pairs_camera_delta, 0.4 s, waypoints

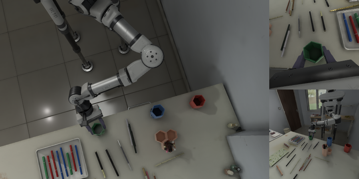R -176 190 1208, 31 73 61, -89 44 -7, 53. Camera 1258, -1 -19 -98

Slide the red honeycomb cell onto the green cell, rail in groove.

position x=+0 y=-1 z=-1 rotation rx=+0.2 ry=+0.0 rz=-0.2 grip=+15
